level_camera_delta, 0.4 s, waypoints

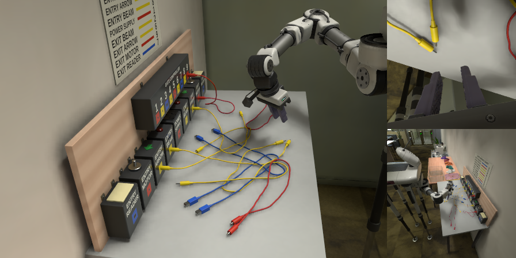R 256 547 1087, 35 91 23, -55 0 84, 28. Base. Camera 643, -4 47 88, 100 8 0

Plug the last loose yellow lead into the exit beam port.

R520541456499455501500 B501500500
